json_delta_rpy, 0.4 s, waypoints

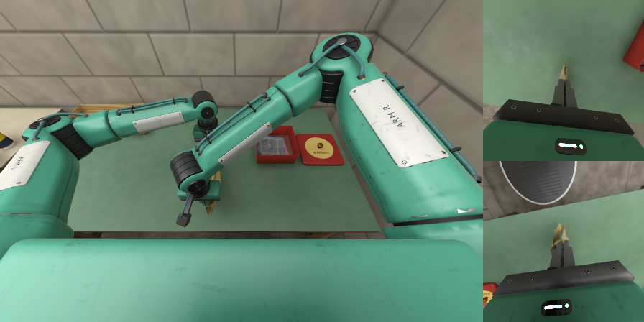R 328 118 150, 5 1 -100, 0 100 1, 2. L 544 118 149, -6 0 -100, 0 -100 0, 2. Base. Head 0 54. Camera 129 2 665, 58 0 -81, 0 -100 0

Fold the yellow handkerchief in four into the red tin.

{"right": {"position": {"x": -15.9, "y": -1.4, "z": -20.9}, "rotation": {"roll": -0.5, "pitch": 0.5, "yaw": 0.0}, "grip": 0.04}, "left": {"position": {"x": -15.7, "y": -1.8, "z": -19.0}, "rotation": {"roll": -0.1, "pitch": -0.5, "yaw": 0.0}, "grip": 0.00}, "base": {"forward": 0.0, "left": 0.1, "turn_left": 0.0}}
